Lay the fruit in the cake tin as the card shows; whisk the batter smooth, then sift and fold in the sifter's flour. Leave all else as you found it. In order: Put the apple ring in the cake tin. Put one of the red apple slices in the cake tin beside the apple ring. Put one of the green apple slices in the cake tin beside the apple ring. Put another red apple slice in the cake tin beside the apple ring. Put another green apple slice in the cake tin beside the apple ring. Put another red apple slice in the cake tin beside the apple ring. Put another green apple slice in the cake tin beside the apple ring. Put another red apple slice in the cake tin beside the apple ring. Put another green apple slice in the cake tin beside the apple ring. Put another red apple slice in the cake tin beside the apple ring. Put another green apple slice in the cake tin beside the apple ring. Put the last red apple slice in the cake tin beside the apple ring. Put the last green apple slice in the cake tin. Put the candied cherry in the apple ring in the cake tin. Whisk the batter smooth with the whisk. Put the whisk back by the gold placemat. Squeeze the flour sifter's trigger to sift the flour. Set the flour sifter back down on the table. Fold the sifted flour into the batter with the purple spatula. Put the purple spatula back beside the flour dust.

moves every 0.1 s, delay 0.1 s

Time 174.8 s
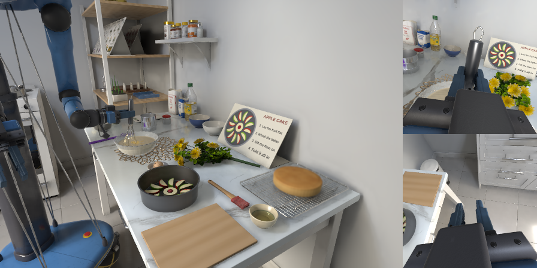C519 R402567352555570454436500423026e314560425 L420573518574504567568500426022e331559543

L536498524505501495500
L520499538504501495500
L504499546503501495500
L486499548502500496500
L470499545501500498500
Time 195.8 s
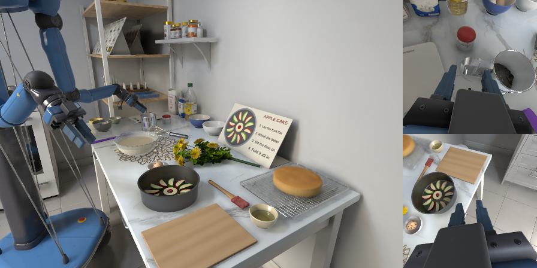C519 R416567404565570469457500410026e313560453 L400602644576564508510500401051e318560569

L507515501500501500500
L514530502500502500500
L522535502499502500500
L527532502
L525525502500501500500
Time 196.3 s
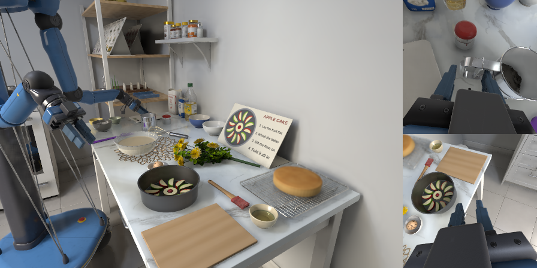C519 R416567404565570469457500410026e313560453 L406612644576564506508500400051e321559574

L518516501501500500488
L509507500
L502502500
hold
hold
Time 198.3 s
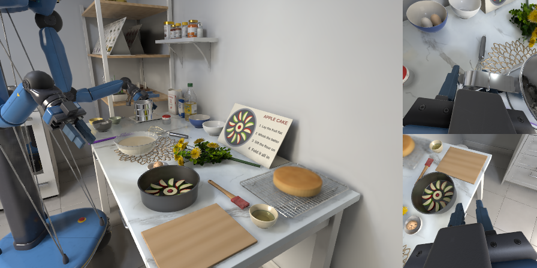C519 R416567404565570469457500410026e313560453 L426589598574565482475501403042e317560564

L512499433499516500500
L511500433499516500500
L511502433499515500500
L510504439498514500500
L509507448499512500500
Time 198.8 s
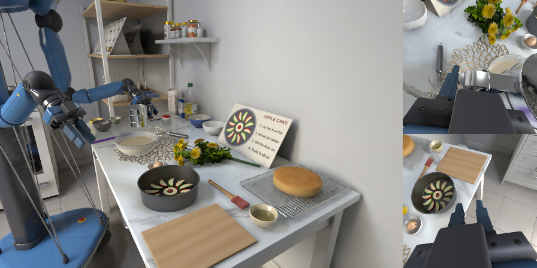C519 R416567404565570469457500410026e313560453 L433588561566565462450501414042e317560562

L507511465499508500500
L503513481499504500500
L501509493
hold
hold
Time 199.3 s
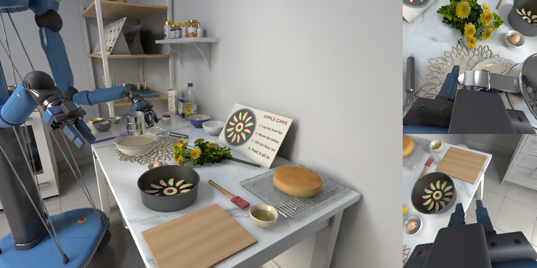C519 R416567404565570469457500410026e313560453 L436593545561564454439501421042e320560562

L500499500
hold
hold
L500499500499500501500
hold
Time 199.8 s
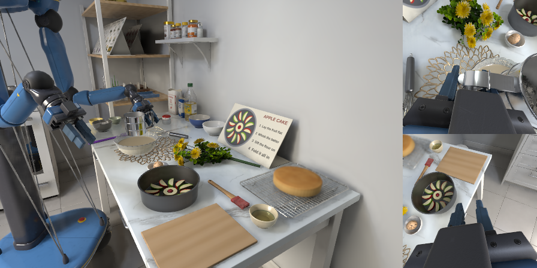C519 R416567404565570469457500410026e313560453 L436593545561564454439501421042e321560562

hold
hold
hold
hold
hold
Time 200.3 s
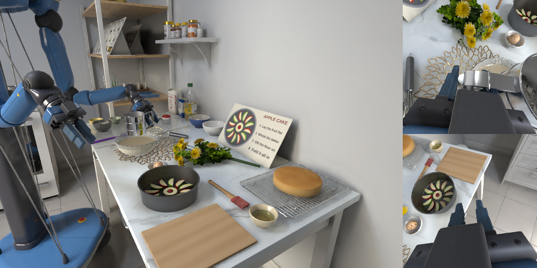C519 R416567404565570469457500410026e313560453 L436593545561564453439500421042e321560562

hold
hold
hold
hold
hold
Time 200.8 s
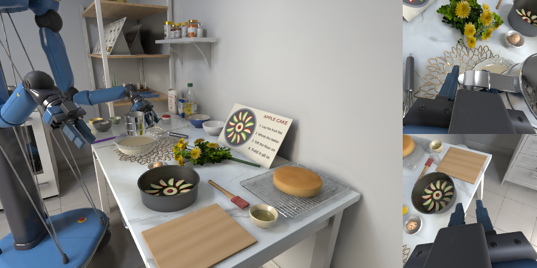C519 R416567404565570469457500410026e313560453 L436593545561564453439500421042e321560562

hold
hold
hold
hold
hold
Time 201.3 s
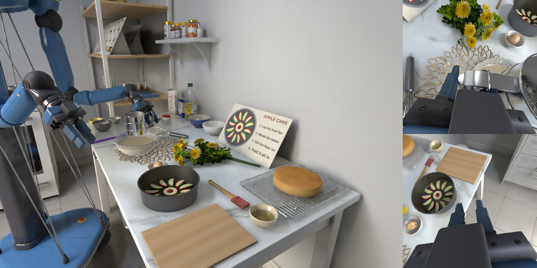C519 R416567404565570469457500410026e313560453 L436593545561564453439500421041e321560562

hold
hold
hold
hold
hold
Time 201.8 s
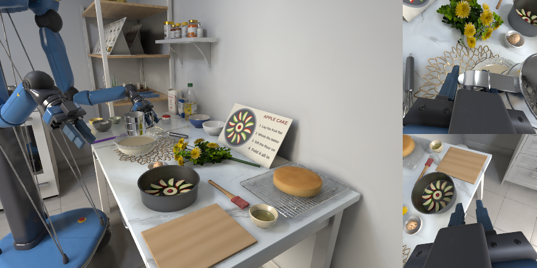C519 R416567404565570469457500410026e313560453 L436593545561564453439500421041e321560562

hold
hold
hold
hold
hold
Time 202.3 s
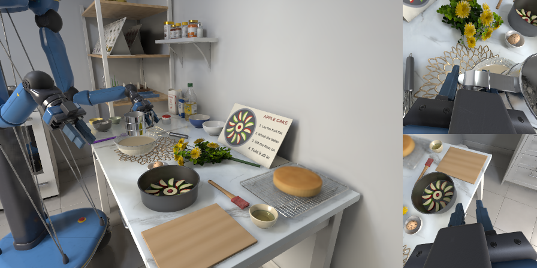C519 R416567404565570469457500410026e313560453 L436593545561564453439500421041e321560562

hold
hold
hold
hold
hold
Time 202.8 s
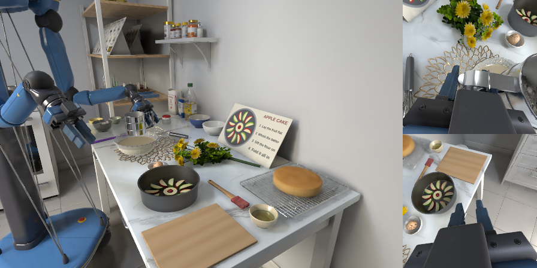C519 R416567404565570469457500410026e313560453 L436593545561564453439500421041e321560562

hold
hold
hold
hold
hold
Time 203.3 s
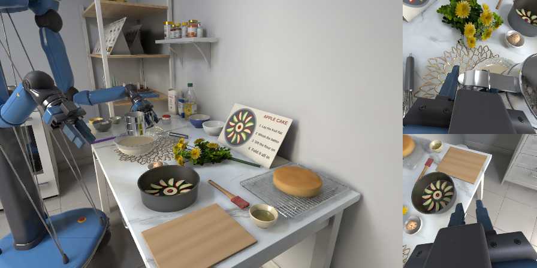C519 R416567404565570469457500410026e313560453 L436593545561564453439500421041e321560562

hold
hold
hold
hold
hold
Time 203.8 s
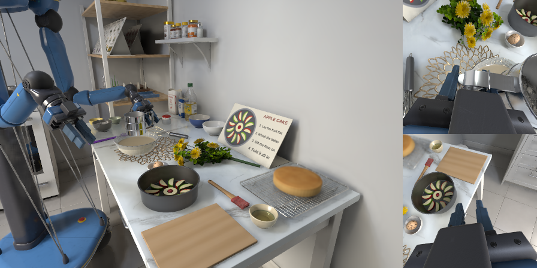C519 R416567404565570469457500410026e313560453 L436593545561564453439500421041e321560562

hold
hold
hold
hold
hold
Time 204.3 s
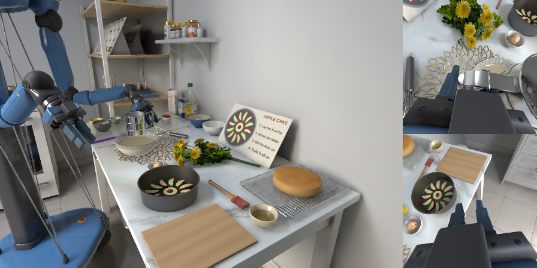C519 R416567404565570469457500410026e313560453 L436593545561564453439500421041e321560562

hold
hold
hold
hold
hold
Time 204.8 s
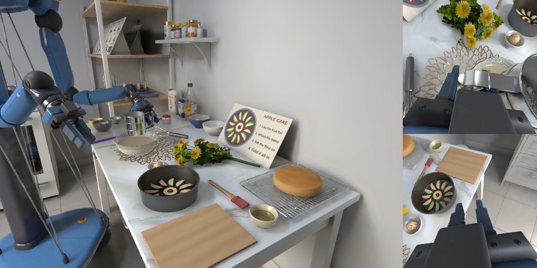C519 R416567404565570469457500410026e313560453 L436593545561564453439500421041e321560562

L499500500500500500490
hold
hold
L500499500
L500499500499500501490
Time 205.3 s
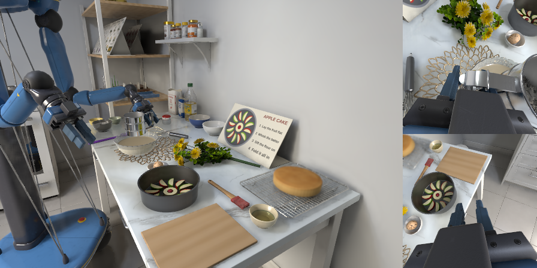C519 R416567404565570469457500410026e313560453 L436594545561564454439500421037e321560562

L500499500499500501490
L500499500500500500508
hold
L499498500
hold
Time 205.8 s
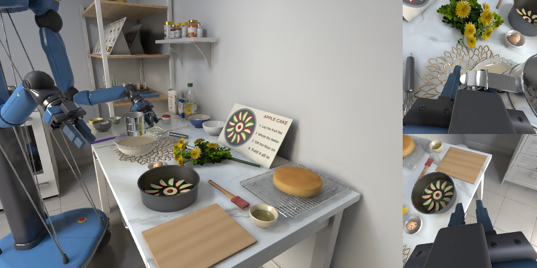C519 R416567404565570469457500410026e313560453 L436594545561565454439500421045e321560562

L500500500
L500500500499500500490
L500499500499500500490
L499499500500500500490
hold
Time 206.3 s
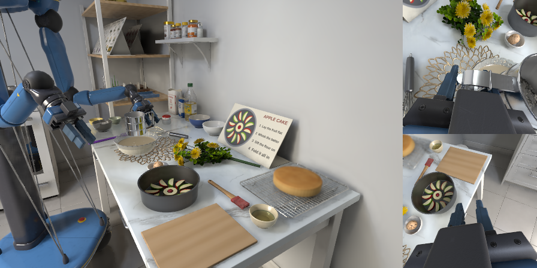C519 R416567404565570469457500410026e313560453 L436593545561564453439500421045e321560562

L499500500499500501490
L500500500499500501490
L500499500500500500504
hold
hold
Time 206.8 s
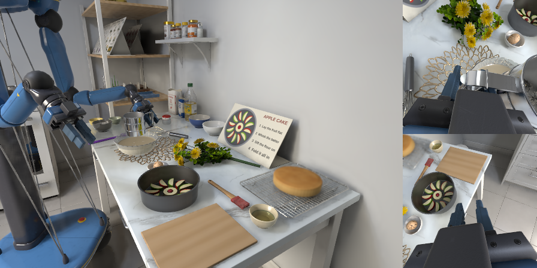C519 R416567404565570469457500410026e313560453 L436594545561564454439500421036e321560562

hold
L500499500500500500490
L500500500500500500490
L500500500499500500490
L499499500499500501490
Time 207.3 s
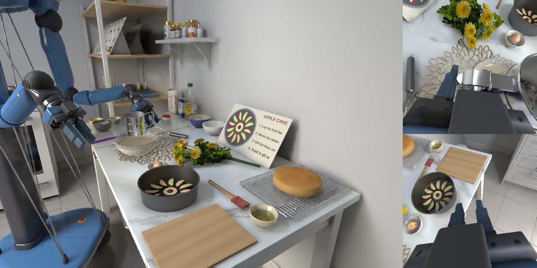C519 R416567404565570469457500410026e313560453 L436594545561564454439501421045e321560562

L499499500
L500499500500500500490
L500499500500500500490
L499499500499500500490
L499499500499500500490
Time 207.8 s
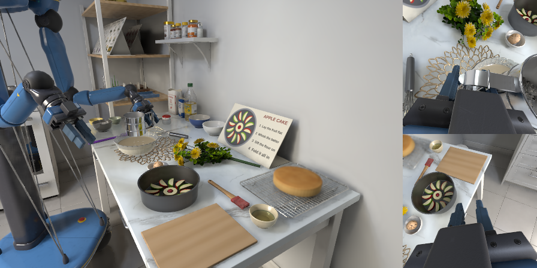C519 R416567404565570469457500410026e313560453 L436594545561565454439501421040e321560562

L500500500500500500490
L500500500500500501507
L500499500
L500498500
hold
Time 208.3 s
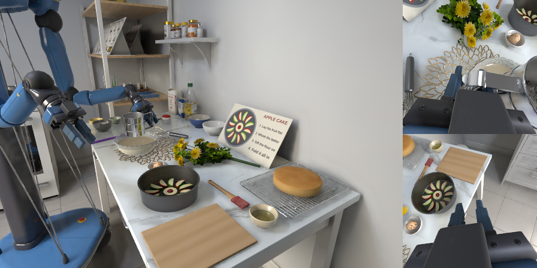C519 R416567404565570469457500410026e313560453 L436594545561565454439500421031e321560562

L499500500500500500494
L499500500500500500490
L499499500499500500490
L500499500499500500490
L500500500500500500490
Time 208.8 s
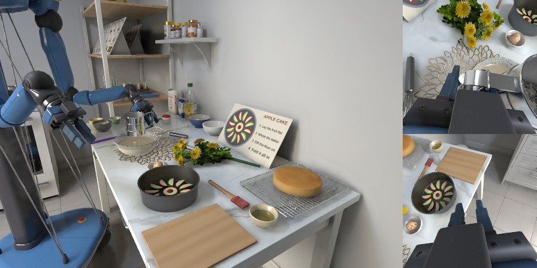C519 R416567404565570469457500410026e313560453 L436594545561564454439500421040e321560562

L500499500500500500490
L499499500
L499499500499500501490
L499499500499500501490
L500499500500500500507
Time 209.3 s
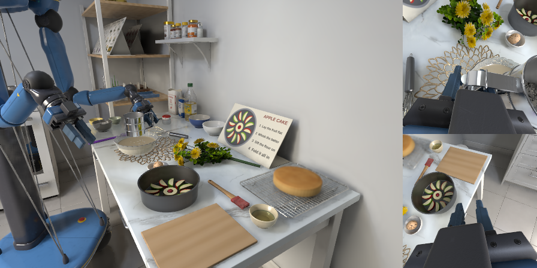C519 R416567404565570469457500410026e313560453 L436594545561564454439500421034e321560562

L500499500
hold
hold
L500500500499500500490
L500500500499500500490
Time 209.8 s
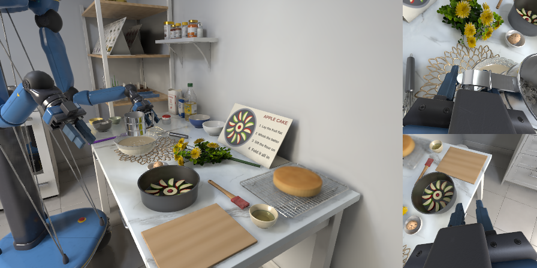C519 R416567404565570469457500410026e313560453 L436593545561564454439501421045e321560562

L499499500500500501490
L499499500500500501490
L500499500499500500490
L500499500499500500490
L500499500500500500490
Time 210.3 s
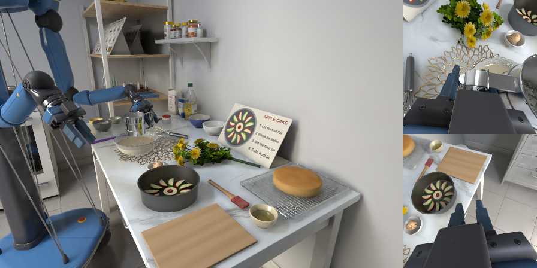C519 R416567404565570469457500410026e313560453 L436594545561564454439500421039e321560562

L500499500500500500490
L499499500500500500506
hold
hold
hold
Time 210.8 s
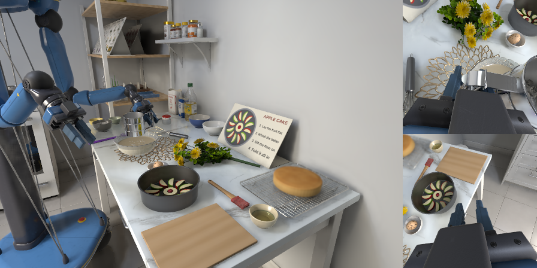C519 R416567404565570469457500410026e313560453 L436593545561564454439501421033e321560562

L500500500499500501490
L500500500499500501490
L500499500500500500490
hold
hold
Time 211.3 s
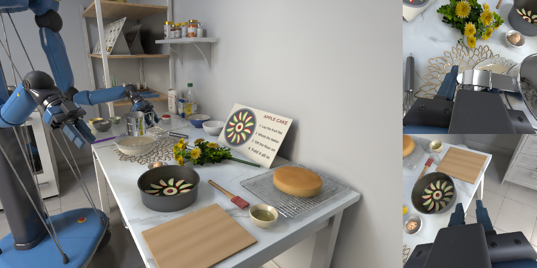C519 R416567404565570469457500410026e313560453 L436594545561564454439501421045e321560562

L499499500499500500490
L499499500499500501490
L500500500499500501490
L500499500500500500490
L500499500500500500490
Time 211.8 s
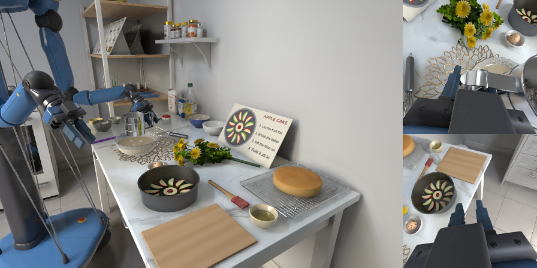C519 R416567404565570469457500410026e313560453 L436594545561564453439500421036e321560562

L499499500500500500509
hold
L500498500
L500499500
L500500500499500500490
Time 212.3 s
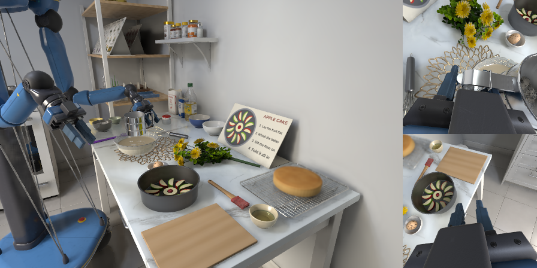C519 R416567404565570469457500410026e313560453 L436593545561564454439501421045e321560562

L499500500499500501490
L499500500500500501490
L500499500500500500500
L500499500499500500490
L500499500499500500490
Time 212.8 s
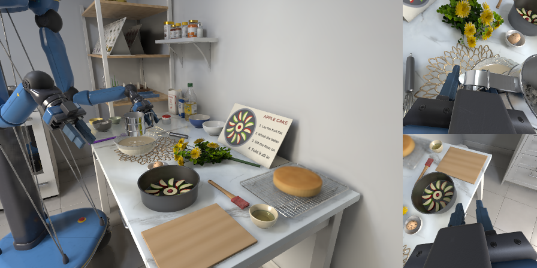C519 R416567404565570469457500410026e313560453 L436594545561565454439501421040e321560562

L500499500500500500490
L499499500500500500490
L499499500500500501508
hold
L500498500499500500500
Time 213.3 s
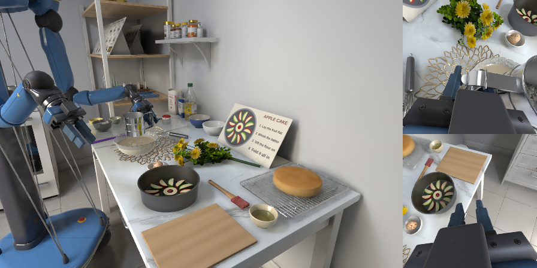C519 R416567404565570469457500410026e313560453 L436594545561565454439501421033e321560562

L500499500
hold
hold
L499500500500500500495
hold
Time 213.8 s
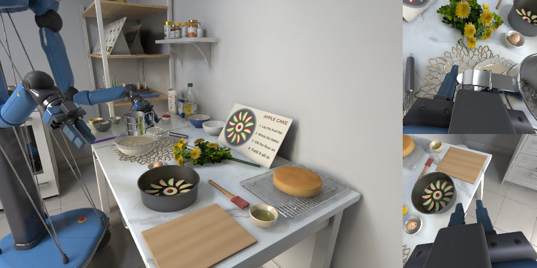C519 R416567404565570469457500410026e313560453 L436593545561564453439500421045e321560562

hold
hold
L500499500
hold
hold
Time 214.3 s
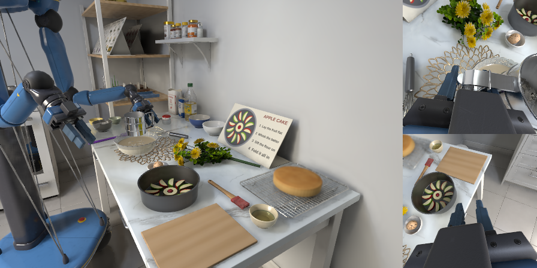C519 R416567404565570469457500410026e313560453 L436594545561564454439501421044e321560562

hold
hold
hold
hold
hold
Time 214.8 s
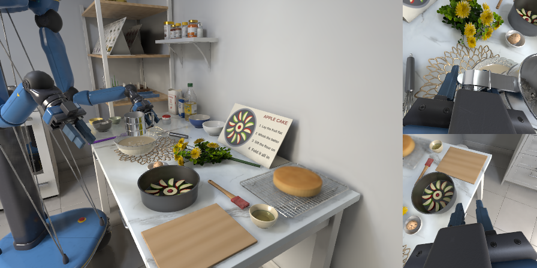C519 R416567404565570469457500410026e313560453 L436594545561564454439501421044e321560562

hold
L500499500499500501490
hold
L499499500500500500500
L499500500500500500490
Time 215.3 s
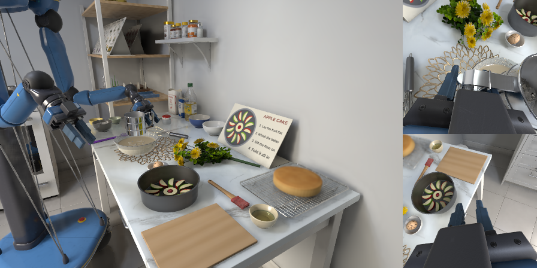C519 R416567404565570469457500410026e313560453 L436593545561564453439500421040e321560562

L500500500500500500490
L500499500500500500490
L500499499499500500506
L500500499
L500502499
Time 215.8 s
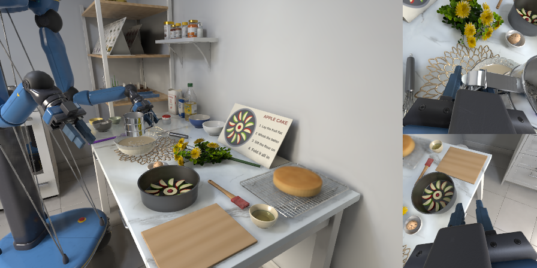C519 R416567404565570469457500410026e313560453 L436594544561564454439500421033e321560562

L500503498
L500503498
hold
L500500500500500500495
L500499500500500500490
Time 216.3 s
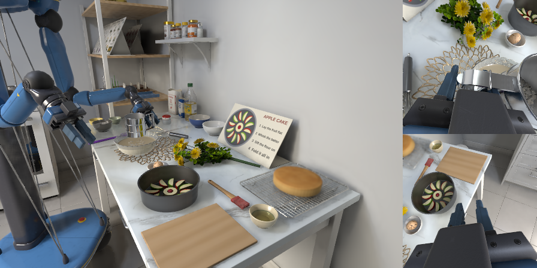C519 R416567404565570469457500410026e313560453 L436595544561564453439500421045e321560562

hold
hold
L500499500500500501490
L500499500500500501490
L500499500499500500490
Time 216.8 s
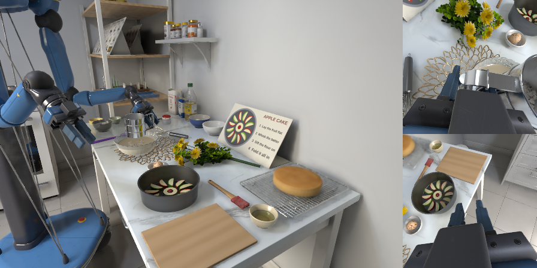C519 R416567404565570469457500410026e313560453 L436595544561565454439501421038e321560562

L499499500499500500506
hold
L499498500
L500499500
L500500500
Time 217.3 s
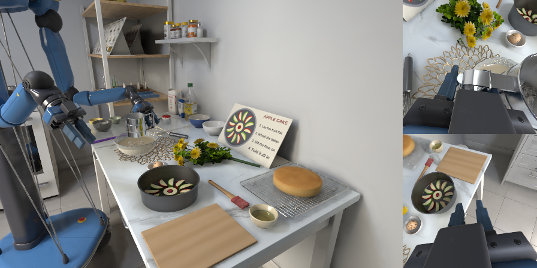C519 R416567404565570469457500410026e313560453 L436595544561564454439500421045e321560562

L500500500500500500490
L500500500500500500490
L499499500500500500490
L499499500499500500490
L500499500499500501490
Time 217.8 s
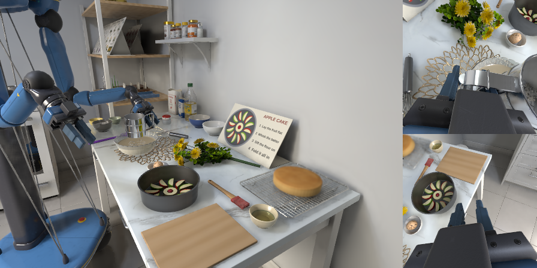C519 R416567404565570469457500410026e313560453 L436595544561564454439501421040e321560562

L500499500500500501490
L500499500500500500506
L499499500
hold
hold
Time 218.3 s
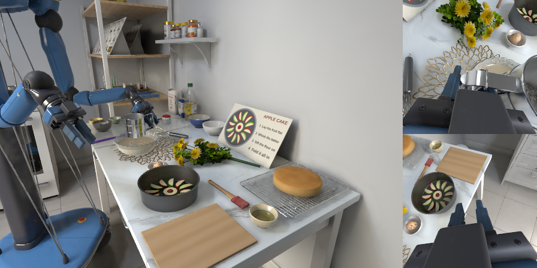C519 R416567404565570469457500410026e313560453 L436595544561564454439501421035e321560562

L500500500499500501490
L500500499499500501490
L500500500500500500490
L499499500500500500490
L499499500500500500490
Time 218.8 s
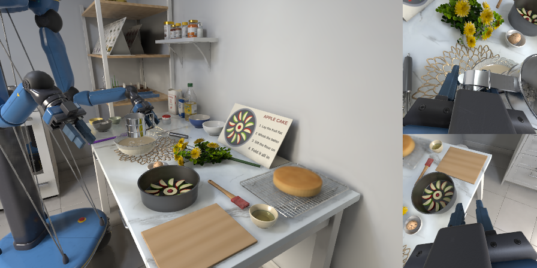C519 R416567404565570469457500410026e313560453 L436595544561564454439500421040e321560562

L500499500500500500490
L500499500499500500490
hold
hold
hold
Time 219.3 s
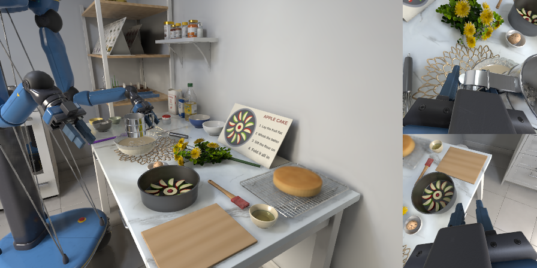C519 R416567404565570469457500410026e313560453 L436595544561564453439500421040e321560562

L499500500500500501490
L499500500500500501490
L500499500500500500509
L500498500
hold
